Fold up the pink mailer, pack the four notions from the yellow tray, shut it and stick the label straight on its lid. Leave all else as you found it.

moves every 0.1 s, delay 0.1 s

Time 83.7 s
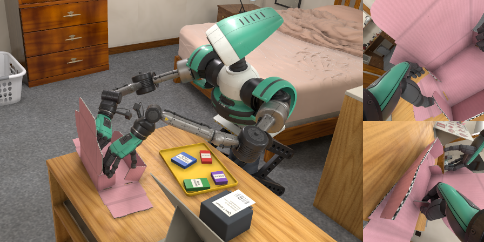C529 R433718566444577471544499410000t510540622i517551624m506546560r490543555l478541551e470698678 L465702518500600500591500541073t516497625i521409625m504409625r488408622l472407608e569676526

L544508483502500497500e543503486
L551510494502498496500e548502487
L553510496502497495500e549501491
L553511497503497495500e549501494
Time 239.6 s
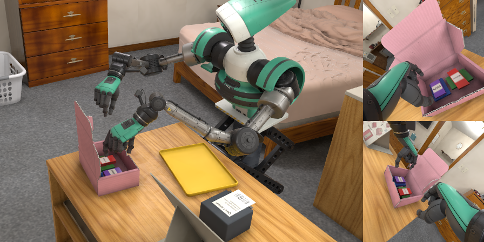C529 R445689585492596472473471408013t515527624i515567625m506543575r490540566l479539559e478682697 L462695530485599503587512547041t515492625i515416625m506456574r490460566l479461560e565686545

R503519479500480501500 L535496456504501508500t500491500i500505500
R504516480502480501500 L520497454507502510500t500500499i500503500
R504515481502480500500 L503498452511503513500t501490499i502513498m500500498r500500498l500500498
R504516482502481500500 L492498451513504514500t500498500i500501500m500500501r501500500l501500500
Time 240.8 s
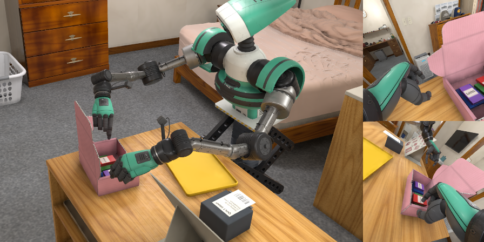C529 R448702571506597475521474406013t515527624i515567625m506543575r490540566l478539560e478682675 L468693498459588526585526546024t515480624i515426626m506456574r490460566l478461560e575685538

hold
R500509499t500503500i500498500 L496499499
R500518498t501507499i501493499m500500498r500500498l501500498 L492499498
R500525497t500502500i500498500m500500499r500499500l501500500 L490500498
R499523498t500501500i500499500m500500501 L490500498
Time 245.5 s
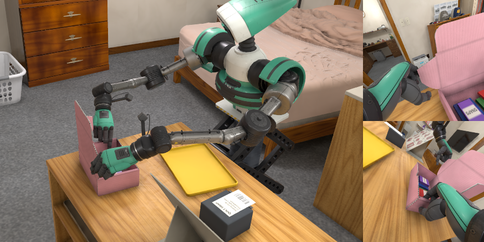C529 R448714569504596473521473406000t513537623i517556624m506548564r490542556l478542551e480687674 L453693504459588525585527546024t515480624i515426626m506456574r490460566l478461560e569665534

R501521500 L530505519490497501500
L520506523486496502500
L506506527484496502500
L497506528484496502500e508505499
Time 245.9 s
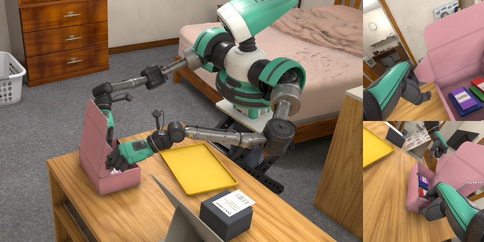C529 R448714569504596473521473406000t513537623i517555624m506548564r490542556l478542551e480688674 L464694511455589508581537545026t515480624i514423626m506457574r490460566l478461560e588668526

L490506526484495503500i501504499e497509503
L485506522483494504500e489514507
L478507519483493505500e481519511
L472507515484494507500e475520514
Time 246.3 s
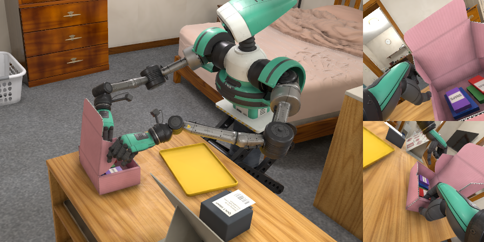C529 R448714569504596473521472406000t513537623i517555624m506548564r490542556l478542551e481687674 L461695520450585484575552541024t515481624i515426625m506457574r490460566l478461560e589671527

L462507507488496508500i501501501
L458507499491497508500
L469506497495499505500i501499501
L488503499
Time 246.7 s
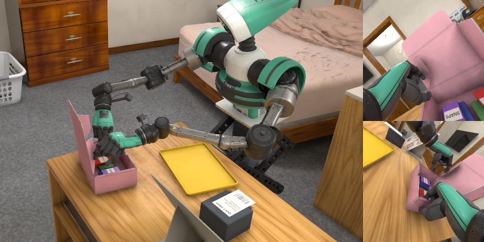C529 R447714570504596473520472406000t513536623i517555624m506548564r490542556l478542551e481687674 L447697523442575469566566536023t515481624i515429625m506456574r490460566l478461560e577678534

L512498506500500500500i500496500
L530494514501499499500t500502500i500494500e527499487
L536489520t500503500i500493500
R501521500 L533483522500500500500
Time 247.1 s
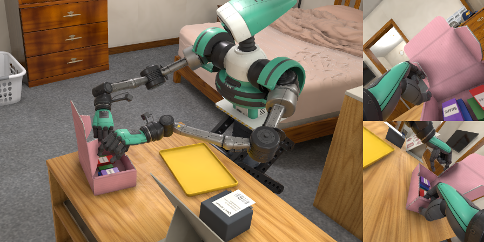C529 R447714570504596473520473406000t513536623i517555624m506548564r490542556l478542551e481687674 L455694527442575468566566536026t515481624i516425625m506456574r490460566l478461560e580680533

L523474523497501503500i500496500
L513465521496500506500t500502500i499499500
L494461512497500505500e491490499
L477460503i500501500e476484502
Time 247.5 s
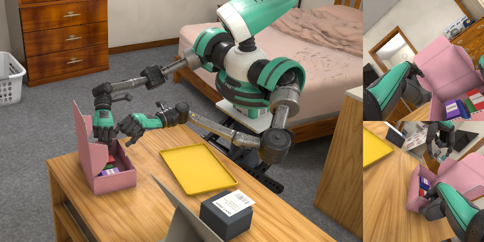C529 R447714570504596473521473406000t513536623i517555624m506548564r490542556l478542551e480688674 L464682536437570466561572533031t515484624i515421625m506456574r490460566l478461560e589679529

L468460498499500501500i500501500e469481504
L468460498
L468460498499500501500
L470463497
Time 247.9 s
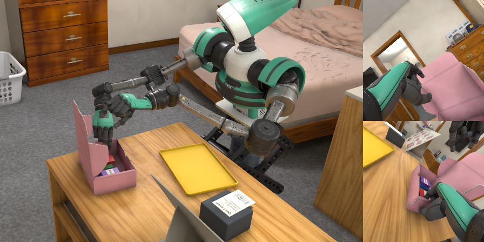C529 R447714570504596473521473406000t513537623i517555624m506548564r490542556l478542551e481688674 L453664537436568465560573532031t515485624i515422625m506456574r490460566l478461560e578672531

L480477498500500501500
L491492498
hold
hold
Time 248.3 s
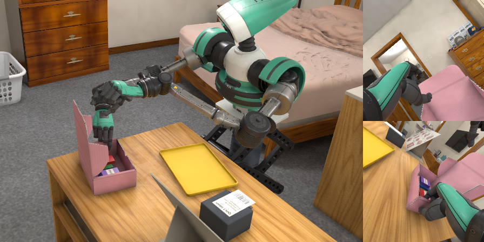C529 R447714570504596473521473406000t513536623i517555624m506548564r490542556l478542551e481688674 L446656537435567465559574532031t515485624i515422625m506456574r490460566l478461560e570667534

hold
hold
L497504497
L496504497
hold
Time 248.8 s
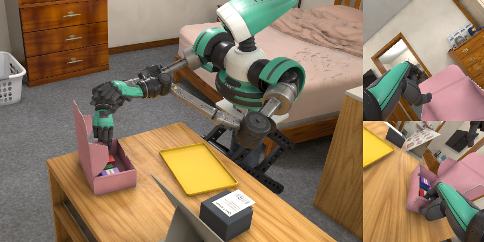C529 R447714570504596473521473406000t513536623i517555624m506548564r490542556l478542551e481688674 L446656537435567464559574532031t515485624i515422625m506456574r490460566l478461560e570667534

hold
hold
R501525500 L514517493502502498500t500499500i500501500e520504491
R501527500 L531532489504504496500t500494500i500506500m500500499r500500499l500500499e539508483
R501528500 L540540486506505495500t500498500i500502500m500500501r500500499l501500500
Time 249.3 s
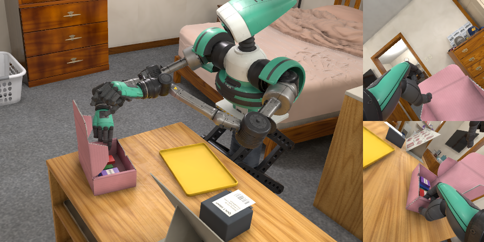C529 R447714569504596473521472406000t513536623i517555624m506548564r490542556l478542551e481687674 L448658536435568465560574532031t515485624i515422625m506456574r490460566l478461560e572668533

L538540484507506494500t500497500i500503500m499500500
L530539475509507493500t500492499i501508499m500500498r500500498l500500499
L521539465512507491500t500499500i500502500m500499500r500500501l500500501
L513539459514506489500i500499500m500500501r500500501l500500501
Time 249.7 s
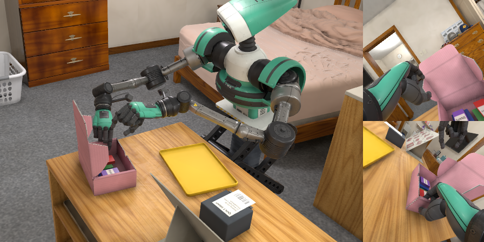C529 R447714569504596472521472406000t513536624i517555624m506548564r490542556l478542551e481688674 L464673530438575477567566533023t515479624i515427625m506457573r490460565l479461559e591671526

L504538461515506489500l500500501e510487496
L487533474512504490500
L472528489508501492500
L470521507498498496500
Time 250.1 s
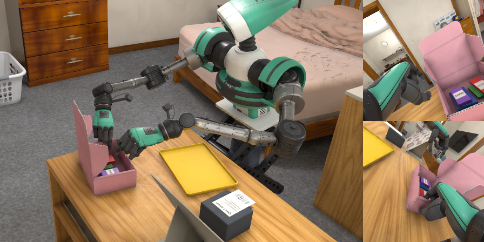C529 R447714569504596472521472406000t513536624i517555624m506548564r490542556l478542551e481687674 L467688516449586496578549538024t515480624i515426625m506456574r490460566l479461560e595668525

L475513518488495502500
L474507521483493507500
L468506517484492509500i500499500
L456507506488494509500e464518520
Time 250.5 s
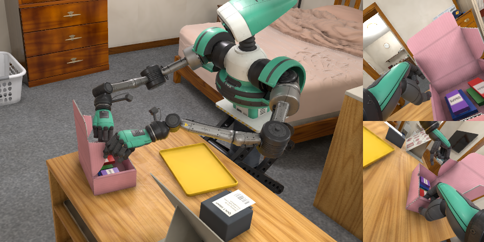C529 R447714569504596472521472406000t513536624i517555624m506548564r490542556l478542551e481687674 L457693522448584484576554536024t515480624i515426625m506457574r490460566l478461560e585673529

L451507497492497509500e460512522
L464507495i499498501
L487504499498500502500
L514500506499500501500i499497501
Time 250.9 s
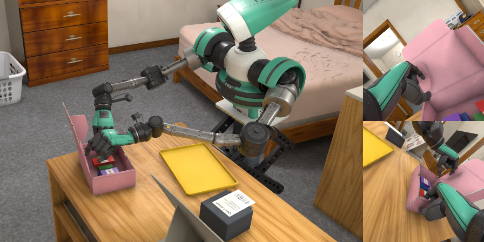C529 R447714569504596472521472406000t514536624i517555624m506548563r490542556l478542551e481688674 L442694523440575471568566533023t515480624i515428625m506457574r490460566l478461560e571678537

Rm500498500r500501499 L532497514t500502500i500494500
L539494518t500503500i500494500e537503485
L537489520500500501500i500495500e534499487
L529479521499500503500e525496490
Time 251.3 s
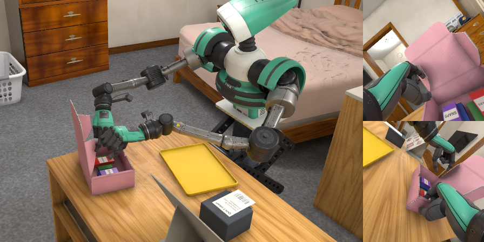C529 R447714569504596472521472406000t514536624i517555624m506548563r490543556l478542551e481688674 L453692528439574470566568532027t515482624i515423626m506457574r490460566l478461560e581680532

L517468520498500504500t500502501
L497462513498500503500i500501500
L479462505498500502500t500501500
L468462500
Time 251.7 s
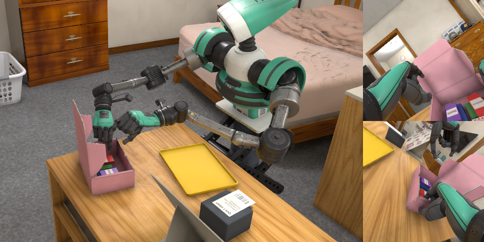C529 R447714569504596472521472406000t514536624i517555624m506548563r490543556l478542551e481688674 L461679536435569468562572530031t515485625i515420626m506457574r490460566l478461560e587678530

L466462497500500501500e468480506
L466462497500500502500e469478507
L469465497
L479478498
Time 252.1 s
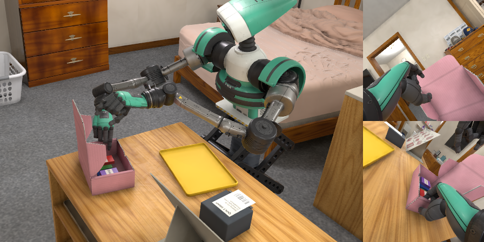C529 R447714569504596472521472406000t514536624i517555624m506548563r490543556l478542551e481688674 L449662536434568468561574529031t515485624i515421626m506457574r490460566l478461560e574670532

hold
L496503497
hold
hold
